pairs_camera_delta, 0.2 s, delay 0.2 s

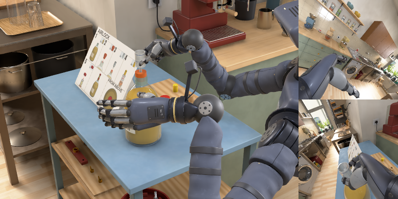R -28 -143 1670, -77 60 21, -13 -48 87, 18, tips 16 23 124, 16 68 125, 6 45 63, -10 42 56, -22 42 51. L -68 2 1142, -61 -16 78, 79 -22 57, 96, tips 15 12 123, 21 -106 124, 4 -106 125, -13 -107 122, -28 -104 102. Base. Camera 1799, -3 -87 -49

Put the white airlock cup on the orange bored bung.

R: position x=+0 y=+3 z=+1 grip=-15 thumb thumb_x=+4 thumb_y=+40 thumb_z=-16 index index_x=+6 index_y=-39 index_z=-20 middle middle_x=+0 middle_y=+0 middle_z=+0 ring ring_x=+0 ring_y=+0 ring_z=+0 little little_x=+0 little_y=+0 little_z=+0 | L: position x=+0 y=+0 z=+0 | base forward=+0 left=+0 turn_left=+0.0
